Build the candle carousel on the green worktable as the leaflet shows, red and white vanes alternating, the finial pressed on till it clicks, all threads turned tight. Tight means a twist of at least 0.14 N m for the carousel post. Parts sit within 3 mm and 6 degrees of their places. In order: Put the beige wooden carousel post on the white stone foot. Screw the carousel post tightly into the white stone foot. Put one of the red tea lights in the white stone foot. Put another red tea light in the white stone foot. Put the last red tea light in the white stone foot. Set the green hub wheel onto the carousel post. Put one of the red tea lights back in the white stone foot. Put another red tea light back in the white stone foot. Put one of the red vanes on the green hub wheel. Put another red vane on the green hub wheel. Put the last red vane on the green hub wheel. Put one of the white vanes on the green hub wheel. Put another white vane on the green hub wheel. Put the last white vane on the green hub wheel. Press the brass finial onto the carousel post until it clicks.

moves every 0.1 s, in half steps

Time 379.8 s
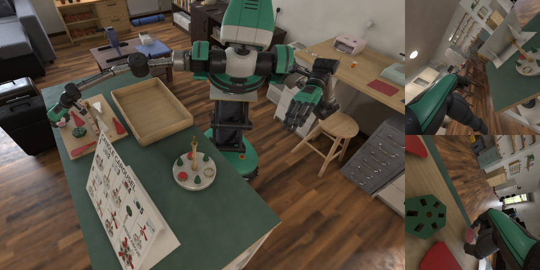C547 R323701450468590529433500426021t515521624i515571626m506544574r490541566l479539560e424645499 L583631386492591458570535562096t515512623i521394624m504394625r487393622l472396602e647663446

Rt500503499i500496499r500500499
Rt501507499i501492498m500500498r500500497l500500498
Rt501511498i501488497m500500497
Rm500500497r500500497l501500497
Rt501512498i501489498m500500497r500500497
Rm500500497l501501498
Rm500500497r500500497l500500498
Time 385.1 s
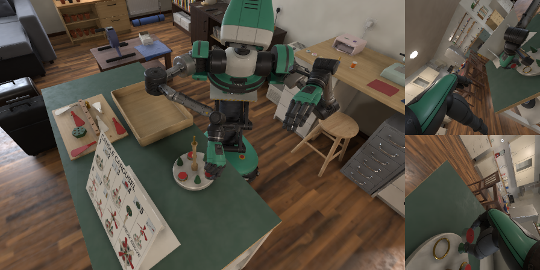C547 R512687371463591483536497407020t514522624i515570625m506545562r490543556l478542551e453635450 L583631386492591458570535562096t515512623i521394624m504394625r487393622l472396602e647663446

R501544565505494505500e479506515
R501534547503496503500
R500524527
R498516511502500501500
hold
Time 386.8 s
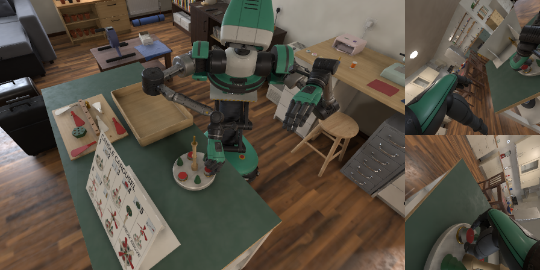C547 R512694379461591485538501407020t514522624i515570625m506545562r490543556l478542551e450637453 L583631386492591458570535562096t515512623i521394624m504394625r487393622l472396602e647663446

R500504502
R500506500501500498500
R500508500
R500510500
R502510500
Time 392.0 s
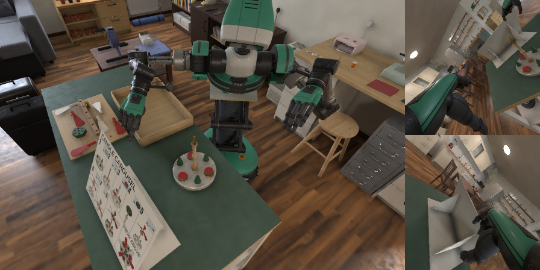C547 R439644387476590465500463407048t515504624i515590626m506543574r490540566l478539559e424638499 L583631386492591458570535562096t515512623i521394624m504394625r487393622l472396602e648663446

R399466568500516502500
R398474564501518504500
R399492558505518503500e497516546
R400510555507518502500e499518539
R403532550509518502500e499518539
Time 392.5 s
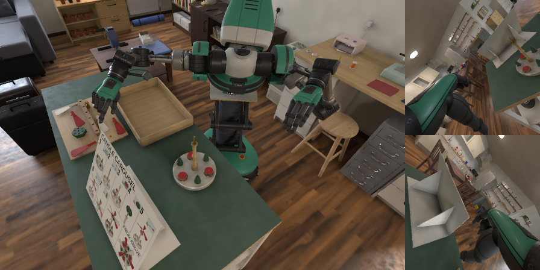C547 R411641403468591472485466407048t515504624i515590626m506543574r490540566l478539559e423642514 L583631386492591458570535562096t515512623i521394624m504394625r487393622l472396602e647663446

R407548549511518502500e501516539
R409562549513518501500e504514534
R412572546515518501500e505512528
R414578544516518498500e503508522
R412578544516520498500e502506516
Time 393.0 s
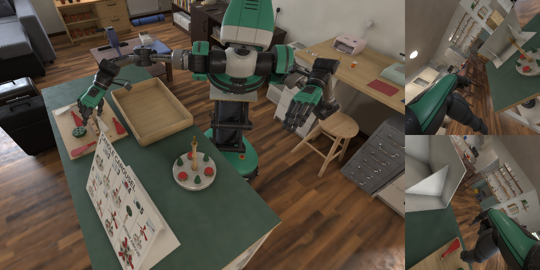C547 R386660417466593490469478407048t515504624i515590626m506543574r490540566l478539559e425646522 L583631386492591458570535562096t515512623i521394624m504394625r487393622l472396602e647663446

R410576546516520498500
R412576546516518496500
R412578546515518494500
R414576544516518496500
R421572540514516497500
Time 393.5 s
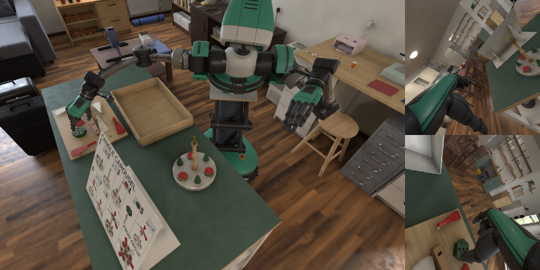C547 R363682430470595509453494412048t515504624i515590626m506543574r490540566l478539559e425645523 L583631386492591458570535562096t515512623i521394624m504394625r487393622l472396602e647663446

R432566535511514495500
R447556529507512496500
R463542519506508499500
R478528511
R491516504
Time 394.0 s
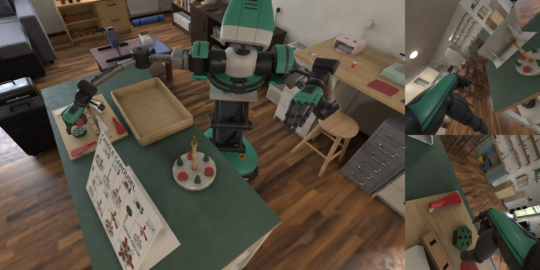C547 R351694436473595517446500416048t515504624i515590626m506543574r490540566l478539559e424645518 L583631386492591458570535562096t515512623i521394624m504394625r487393622l472396602e647663446

hold
hold
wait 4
R502498500
hold
hold
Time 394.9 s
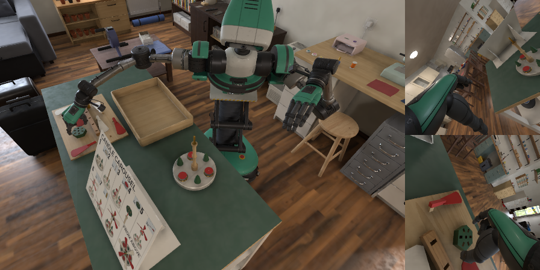C547 R352694436473595517446500416048t515504624i515590626m506543574r490540566l478539559e424645518 L583631386492591458570535562096t515512623i521394624m504394625r487393622l472396602e647663446

hold
R498506500
R495514503
R493522504
R493526506
R493522506
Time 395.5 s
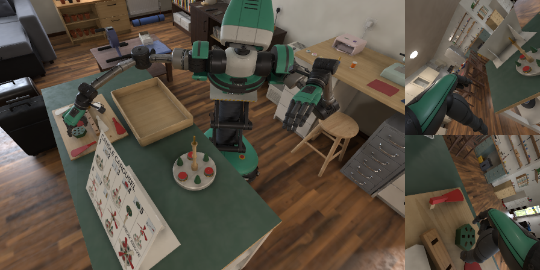C547 R350699437473595517446500416048t515504624i515590626m506543574r490540566l478539559e424645518 L583631386492591458570535562096t515512623i521394624m504394625r487393622l472396602e647663446

R495514503
hold
hold
Rt500502500i500498500
Rt500505500i500496500
Ri500496500
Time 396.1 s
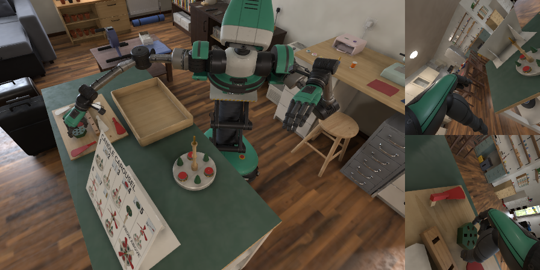C547 R350700437473595517446500416043t515507624i515587626m506543574r490540566l478539559e424645517 L583631386492591458570535562096t515512623i521394624m504394625r487393622l472396602e647663446

Rt500504500i500496500
Rt500504500i500496500
Ri500496500
Rt500504500i500496500
Ri500495500
Rt500502500i500497500
Rt501510499i501490499m500500498r500500498l501501499
Rt501518498i501483498m500500497r500500497l501500497
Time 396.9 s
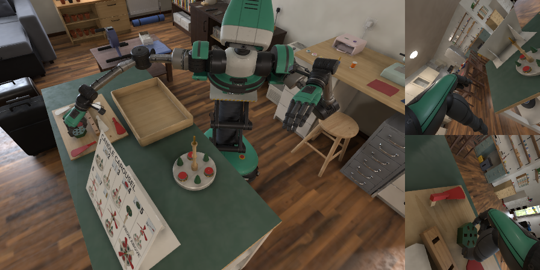C547 R350700437473595517446500416035t515512624i515581626m506543573r490540565l479539559e424645517 L583631386492591458570535562096t515512623i521394624m504394625r487393622l472396602e647663446

Rt501520497i501481497m500500497l501500497
Rt501521497i502478497m500500497r500500497
Rt501521497m500500497r499500497l500500498
Rm500500497l500500498
Ri502479496m500500497r500500497l500501498
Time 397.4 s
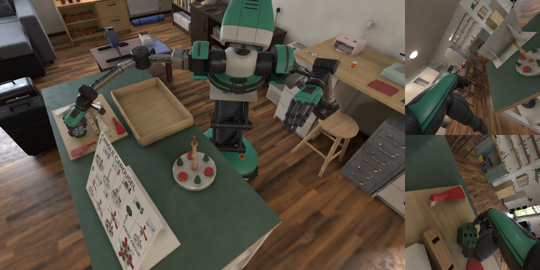C547 R350700437473595517446500416034t515513624i515580626m506543568r490540561l479539555e424645517 L583631386492591458570535562096t515512623i521394624m504394625r487393622l472396602e647663446

hold
Rm500500497r500501497l500501498
hold
hold
R502490500m500501498r500501499l500501499
R506480499
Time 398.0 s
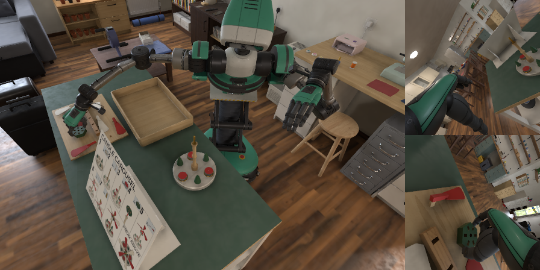C547 R350699437473595517446500416034t515513624i515580625m506544563r490541557l478541552e424645517 L583631386492591458570535562096t515512623i521394624m504394625r487393622l472396602e647663446

R519468495498494500500e500506516
R535460492494490501500m500501500r499501499l500501499e503508528
R554454485490484502500e505510538
R571450479489478505500e508510543
R587454475487472505500
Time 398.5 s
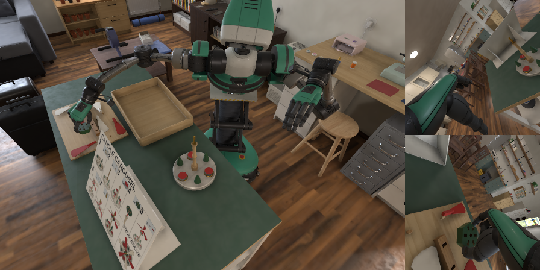C547 R363688433468595505459492409035t515513624i515580625m506545563r489542556l478542551e425647526 L583631386492591458570535562096t515512623i521394624m504394625r487393622l472396602e647663446

R598458470485470506500
R601462467484468504500
R601462467484468502500
R601460467484468502500e510514524
R601460467486468501500e506516515
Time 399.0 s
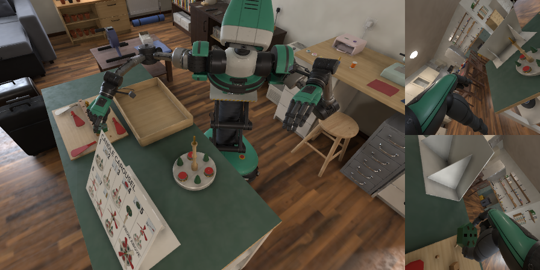C547 R391677423466592482488476404035t515513624i515580625m506545563r489542556l478542551e428649535 L583631386492591458570535562096t515512623i521394624m504394625r487393622l472396602e647663446

R601460465488470501500
R601458465490470500500
R599464468496472499500
R599460466498472499500e491496471
R600460463500474498500e488496466
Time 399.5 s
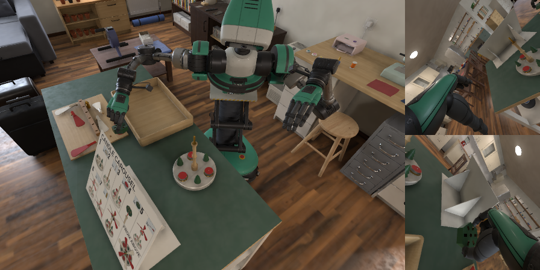C547 R418666413472591468514471405035t515513624i515580625m506545563r489542556l478542551e427649533 L583631386492591458570535562096t515512623i521394624m504394625r487393622l472396602e647663446

R600458463500474498500e486492458
R599458466501474498500
R599460468502474500500
R599460466504476499500
R598460464506476501500
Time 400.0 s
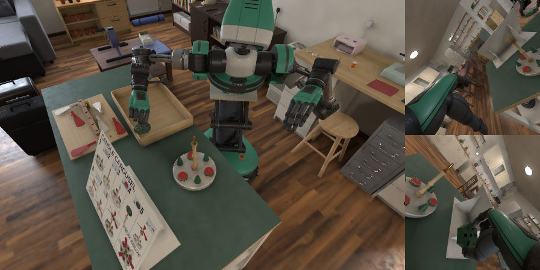C547 R446655403481592465535473410035t515513624i515580625m506545563r489542556l478542551e424645519 L583631386492591458570535562096t515512623i521394624m504394625r487393622l472396602e647663446

R598458462509478504500
R600458463510478506500
R600458463512478505500
R600458463514480507500
R600460463514482509500e531452398
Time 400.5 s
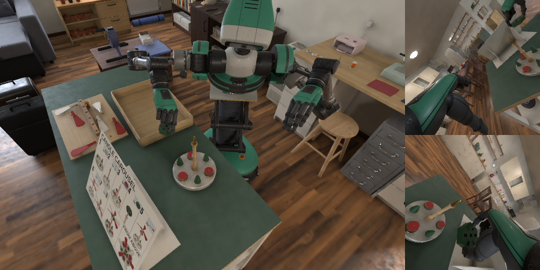C547 R473644393482594472554486417035t515513624i515580625m506545563r489542556l478542551e425635493 L583631386492591458570535562096t515512623i521394624m504394625r487393622l472396602e647663446

R600464463513482511500e542446401
R593472467511482510500
R580486472510484508500
R560494477508488506500
R542504486505492505500
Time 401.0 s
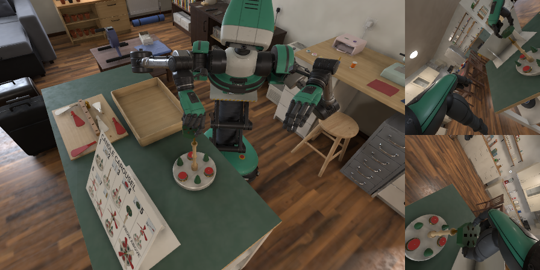C547 R494640385478595479566499425035t515513624i515580625m506545563r489542556l478542551e436625472 L583631385492591458570535562096t515512623i521394624m504394625r487393622l472396602e647663446

R523506492500494502500
R510508498
hold
R500502500500500500500
hold
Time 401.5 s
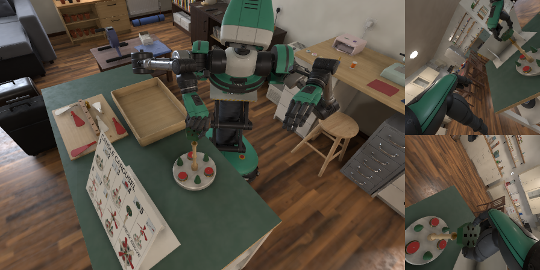C547 R496641384478595479567499426035t515513624i515580625m506545563r489542556l478542551e438624469 L583631386492591458570535562096t515512623i521394624m504394625r487393622l472396602e647663446

hold
hold
hold
R499498502
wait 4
R500502500
R500504500
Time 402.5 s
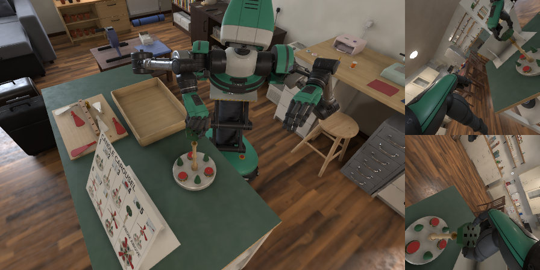C547 R496641384478595479567499426035t515513624i515580625m506545563r489542556l478542551e438625469 L583631386492591458570535562096t515512623i521394624m504394625r487393622l472396602e647663446

R500506500
R500508500
R500508500
R500508500500500502500
R500510500
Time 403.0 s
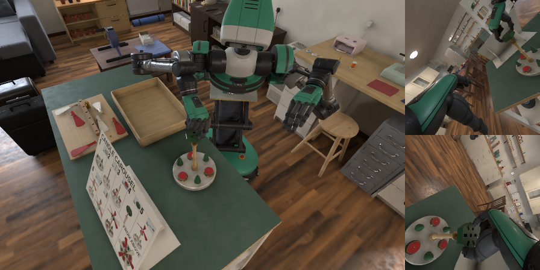C547 R496643384477595479567500426035t515513624i515580625m506545563r489542556l478542551e438625469 L583631386492591458570535562096t515512623i521394624m504394625r487393622l472396602e647663446

R500510502
R500510502
R500510500
R500510500
R500510500
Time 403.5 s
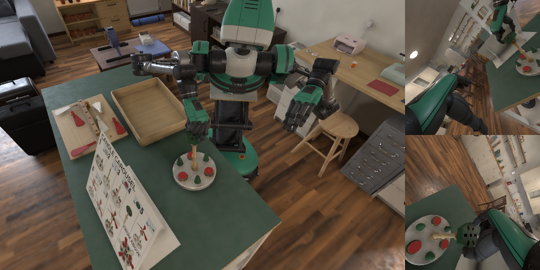C547 R496646384477595479567500426035t515513624i515580625m506545563r489542556l478542551e437626470 L583631386492591458570535562096t515512623i521394624m504394625r487393622l472396602e647663446

R500510502
R500510502
R500508500
R500508500
R500510500
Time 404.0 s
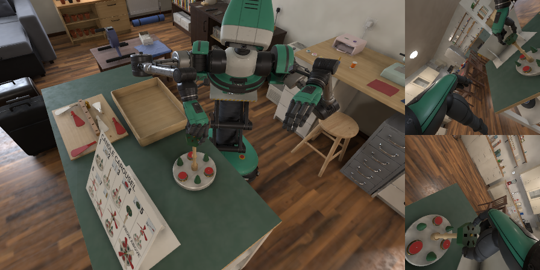C547 R496649384477595479567500426035t515513624i515580625m506545563r489542556l478542551e437628470 L583631386492591458570535562096t515512623i521394624m504394625r487393622l472396602e647663446

R500510500
R500510500e497498503
R500510502e497498503
R499508502e497500505
R498508500
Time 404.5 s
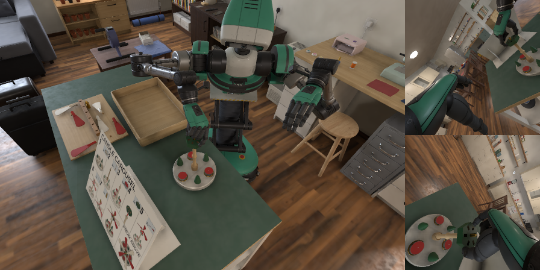C547 R496652384477595479567500426035t515513624i515580625m506545563r489542556l478542551e436628471 L583631386492591458570535562096t515512623i521394624m504394625r487393622l472396602e647663446

R500506500
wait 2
R500502500t501517498i501484498
Rt500506500i500495500
Rt500499500i500501500
Rt500499500
Rt500498500i500501500
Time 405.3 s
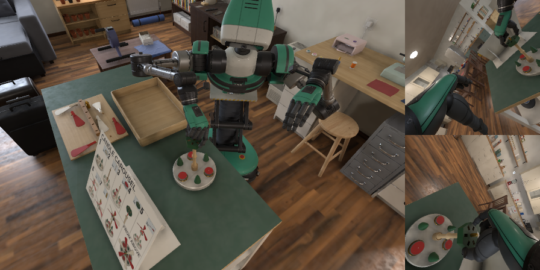C547 R496653384477595479567500426038t515511625i515582625m506545563r489542556l478542551e436628471 L583631386492591458570535562096t515512623i521394624m504394625r487393622l472396602e648663446

Rt500498500i500502500
Rt500495500i500506500m500499502r500499501l500499501
Ri500506500m500499505r501497503l501498504
Rm500498507r500499506l500499503
Rm500499507r500499505l501499505
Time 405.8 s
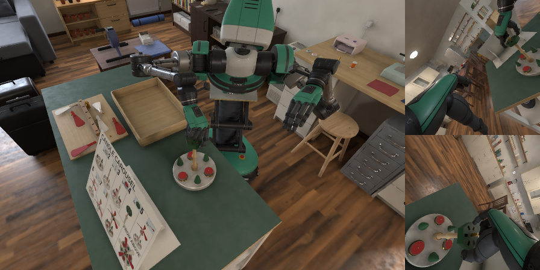C547 R496653384477595479567500426045t515506625i515588626m506544568r490540559l478541554e436628471 L583631386492591458570535562096t515512623i521394624m504394625r487393622l472396602e648663446

Rm500500506l500500503
Rr500500502l500500503
Rr500500502l500500502
Rr500500502
Rr500500502
Rt500502500i500498500r500500502l501499501
R500496502t500507500i500492500
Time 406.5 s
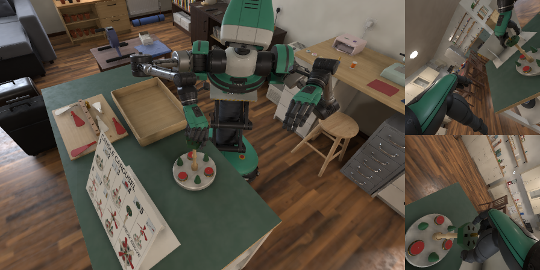C547 R496653384477595479567500426045t515505625i515588626m506544574r490540565l478540559e436628471 L583631386492591458570535562096t515512623i521394624m504394625r487393622l472396602e648663446

R500494502t500511500i500489500
R500490500t500510500i500489500
R498484500t500499500i500499500
R494476501500500498500t500506499i501492499m500500499r500500499l500500499
R485472506497500497500t501514498i502485498m500500497r500500497l500500497
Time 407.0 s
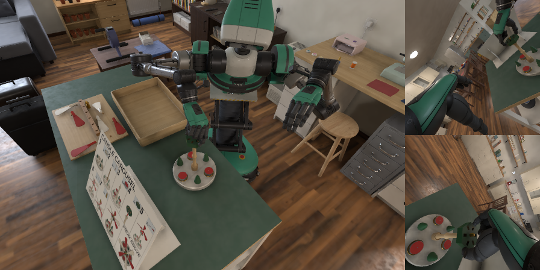C547 R496650384477595479568500426036t515511625i515581626m506544574r490540566l479539559e436627471 L583631386492591458570535562096t515512623i521394624m504394625r487393622l472396602e648663446

R469472509495498495500t501519497i502479496l501500497
R450476516492498494500t500516498i502478496m500500497r500500497
R429486521487496491500t499515498i502477496m500500497r500500497l501501498
R413500525483496490500i502479497m500500497l500500498
R402518530484496492500m500500497r500500497l500500498
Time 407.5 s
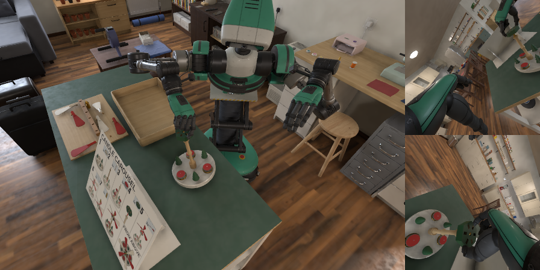C547 R483645388485594468569487429033t517514624i515582625m506544568r490540561l479540555e429632484 L583631386491591458570535562096t515512623i521394624m504394625r487393622l472396602e648663446

R396538529486496495500t498515498m500500497l500500498
R394548528491500498500m500500497r500501497l500501498
R393554526496502501500
R396554527499502506500t497513498i503477497m500501498l500501498
R399544526500504508500t501515497i501484496m500501498r500501499
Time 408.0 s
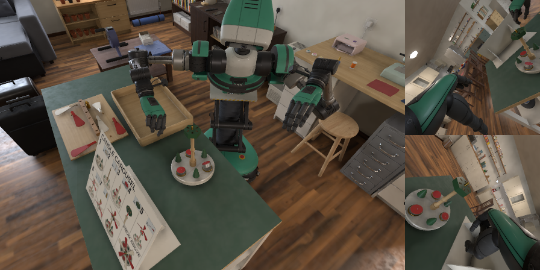C547 R455656395486591460569480430011t515528622i517562623m506544564r490540558l478541552e423640506 L583631385492591458570535562096t515512623i521394624m504394625r487393622l472396602e647663446

R404540527502504508500t502513498i501489498l500501499
R425532522503504505500t500494503i498507504m500499511r500500509l501498508e499512531
R464514511503502503500t499491503i498511504r500499509e498508511
Rt499493503i498509503m500500504r500500503l500499503e498504500
Rm500500502r500500502l500500502
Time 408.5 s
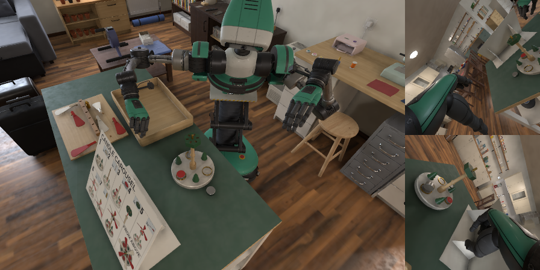C547 R440662400481590462568484429011t515528624i515565625m506543573r490540565l479539558e423643513 L583631386492591458570535562096t515512623i521394624m504394625r487393622l472396602e647663446

Rm500500502
Rt500501500
R502502501500502498500t500495500i500505500
R508504500501506496500t500489500i500511500
R517510502504512493500t500487500i500513500
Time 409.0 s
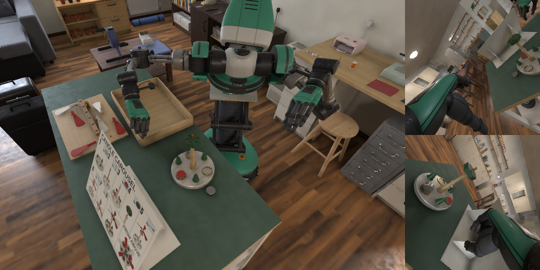C547 R441663400481591462566484427019t515523625i515570626m507543575r490540566l479539560e423643514 L583631386492591458570535562096t515512623i521394624m504394625r487393622l472396602e647663446

R527514502508520490500
R535520502509526486500
R542522502508530484500
R544524504510532483500
R547524505510534483500
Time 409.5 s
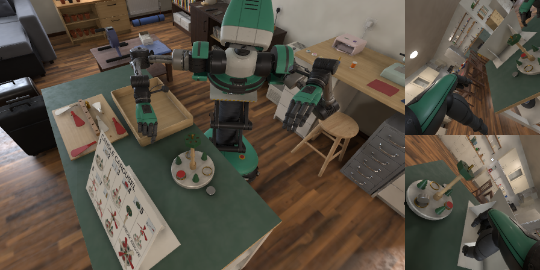C547 R451668401486596475544483412032t515515625i515579626m507543575r490540566l479539560e423642512 L583631386492591458570535562096t515512623i521394624m504394625r487393622l472396602e647663446

R551522506508534482500
R557522507508534482500
R562522508508534484500
R566520509506534484500
R564522509506534482500
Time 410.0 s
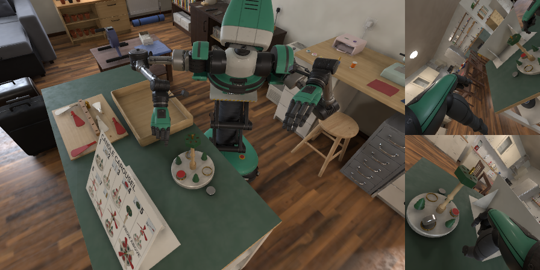C547 R467675403496599485512486402032t515515625i515579626m507543575r490540566l479539560e423642507 L583631386492591458570535562096t515512623i521394624m504394625r487393622l472396602e647663446

R561524506506534482500
R556526501506534482500
R549530498505532480500
R543532498505532478500
R540532496505532480500
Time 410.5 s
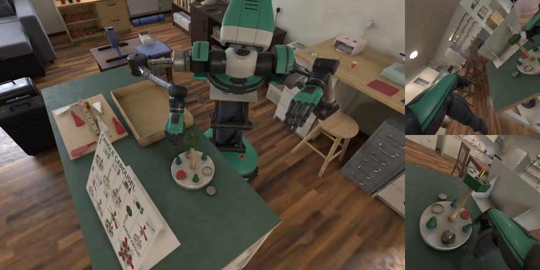C547 R482683404510599490479492403032t515515625i515579626m507543575r490540566l479539560e425643496 L583631386492591458570535562096t515512623i521394624m504394625r487393622l472396602e647663446

R536532495504530483500
R532528494504526483500e510498465
R524522496503520487500
R514512499502514491500
R508506500
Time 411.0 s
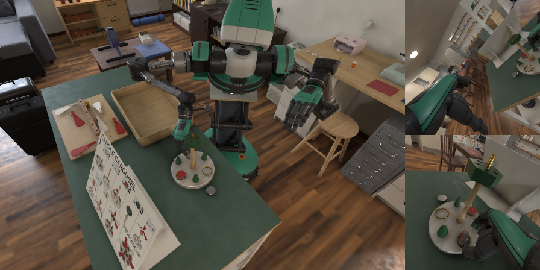C547 R490689402521597490457500410032t515515625i515579626m507543575r490540566l479539560e427643487 L583631386492591458570535562096t515512623i521394624m504394625r487393622l472396602e647663446

hold
R500500500
hold
hold
R502504500
R502510500
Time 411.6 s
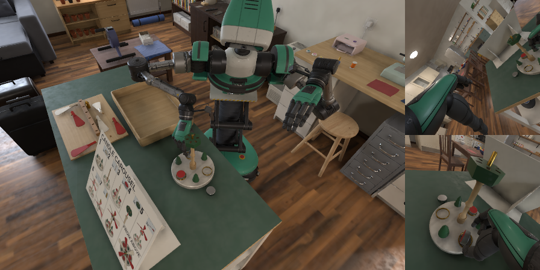C547 R490691402521597490457500410032t515515625i515579626m507543575r490540566l479539560e427643487 L583631386492591458570535562096t515512623i521394624m504394625r487393622l472396602e647663446

R504518499500500498500
R506526499
R506524499
R504516499
R502508500
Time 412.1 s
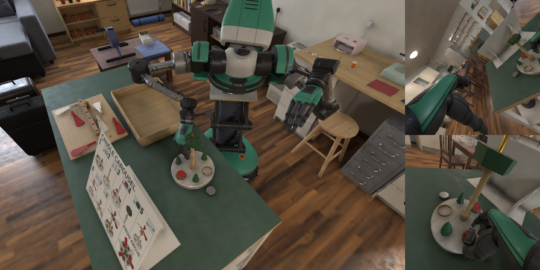C547 R491696402522597490457500410032t515515625i515579626m507543575r490540566l479539560e427645486 L583631386492591458570535562096t515512623i521394624m504394625r487393622l472396602e647663446

hold
hold
Rt500506500i500496500
Rt500507500i500495500
Rt500507500i500494500
Rt500506500i500494500
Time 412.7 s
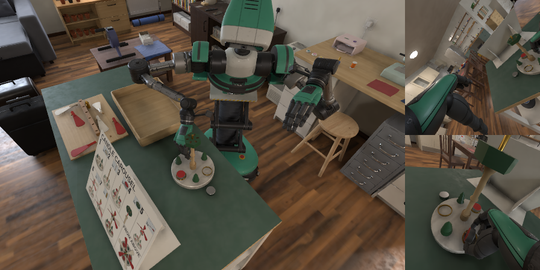C547 R492696402522597490457500410023t515521625i515574626m507543575r490540566l479539560e427645486 L583631386492591458570535562096t515512623i521394624m504394625r487393622l472396602e647663446

Rt500505500i500494500
Rt500502499i500497499
R500500500502500500500t501506498i501493498m500500499r500500499l500500499
Rt501510498i501490498m500500497r500500497l500500497
Rt501513497i501488498l501500497
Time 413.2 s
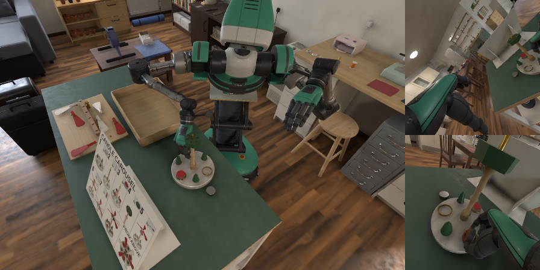C547 R491696402522597491457501410020t515523624i515572625m507543573r490540565l479539558e427645485 L583631386492591458570535562096t515512623i521394624m504394625r487393622l472396602e647663446

Rm500500497r500500497
Rm500500497r500500497l501501497
Rm500500497r500500497
hold
Rt500511498m500500497r500500497l500500498
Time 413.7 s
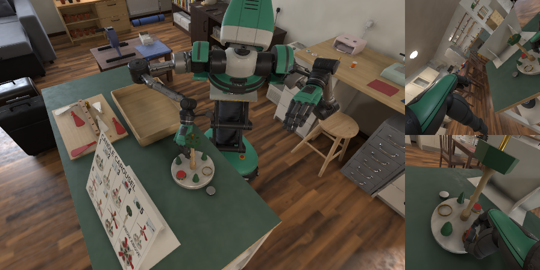C547 R492696402522597491457501410019t515524624i515572626m507544568r491540560l479540554e427645485 L583631386492591458570535562096t515512623i521394624m504394625r487393622l472396602e647663446

hold
R500498500m500500497r500501497l500500498
R500492500
R499486502m500500497r499501499l500501499
R492480508500496500500
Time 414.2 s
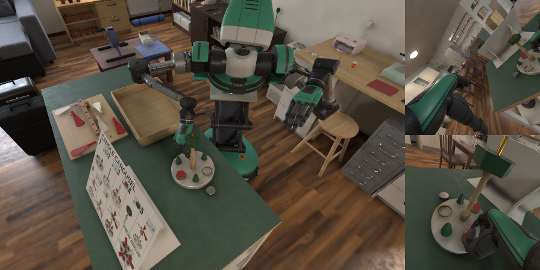C547 R491694402523597491457501410019t515524624i515572625m507544564r490541557l479541552e427645486 L583631386492591458570535562096t515512623i521394624m504394625r487393622l472396602e647663446

R481474515500492500500m500501498r499501499
R465474527498486500500
R449480535498480500500r500502499l500501499
R434490534500472502500
R428498526502468501500
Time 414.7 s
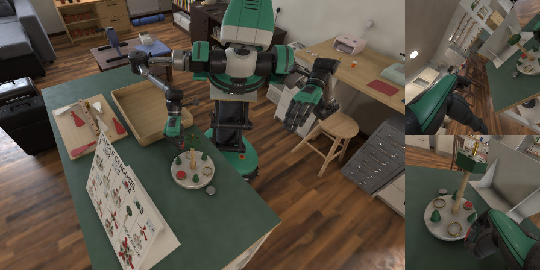C547 R478690410523597494475500403019t515524624i515572625m507545563r490543556l478542551e424643503 L583631386492591458570535562096t515512623i521394624m504394625r487393622l472396602e647663446

R427504505500466500500
R429510486500464500500
R430512474500464500500
R433514469500464500500
R442516471498468500500
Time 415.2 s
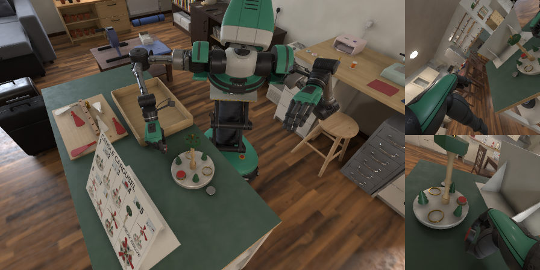C547 R459692405524597502507500400019t515524624i515572625m507545562r490543556l478542551e423643510 L583631386492591458570535562096t515512623i521394624m504394625r487393622l472396602e647663446

R451522475498472500500
R463526482500480500500
R477524489500488500500
R489520497
R498514500
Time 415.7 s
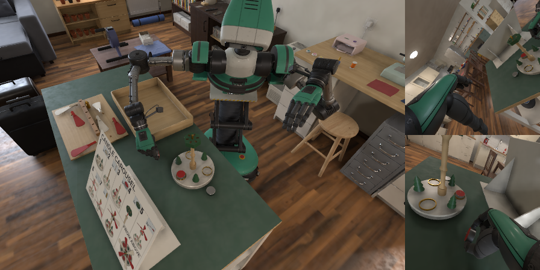C547 R452699401524597504520499402019t515524624i515572625m507545563r490543556l478542551e423644505 L583631386492591458570535562096t515512623i521394624m504394625r487393622l472396602e647663446

hold
hold
R500500500
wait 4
R500502500
R500506500499498502500
R502508500
